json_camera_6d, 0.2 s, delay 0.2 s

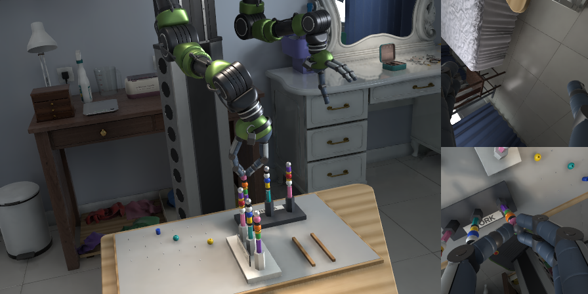R 64 59 1195, -15 91 37, -99 -16 -2, 2, tips 0 -9 145, 12 11 146, -12 10 146. L 393 -193 1553, 45 86 -23, -34 40 85, 126, tips 0 75 145, 12 -74 147, -12 -74 147. Base. Camera 670, -9 -93 -37
{"right": {"position": [0.064, 0.059, 1.195], "rotation": [-0.039, 0.372, -0.927, -0.987, -0.157, -0.022], "gripper": 0.002, "thumb": [0.000, -0.009, 0.145], "index": [0.012, 0.011, 0.146], "middle": [-0.012, 0.010, 0.146]}, "left": {"position": [0.393, -0.193, 1.553], "rotation": [-0.827, 0.301, -0.474, -0.341, 0.402, 0.850], "gripper": 0.126, "thumb": [0.000, 0.075, 0.145], "index": [0.012, -0.074, 0.147], "middle": [-0.012, -0.074, 0.147]}, "base": [0.000, 0.000, 0.000]}

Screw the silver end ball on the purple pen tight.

{"right": {"position": [0.065, 0.060, 1.193], "rotation": [-0.768, 0.293, -0.570, -0.638, -0.432, 0.638], "gripper": 0.000, "thumb": [0.000, -0.004, 0.144], "index": [0.012, 0.007, 0.145], "middle": [-0.012, 0.006, 0.145]}, "left": {"position": [0.393, -0.193, 1.553], "rotation": [-0.827, 0.301, -0.474, -0.342, 0.401, 0.850], "gripper": 0.126, "thumb": [0.000, 0.075, 0.145], "index": [0.012, -0.074, 0.147], "middle": [-0.012, -0.074, 0.147]}, "base": [0.000, 0.000, 0.000]}
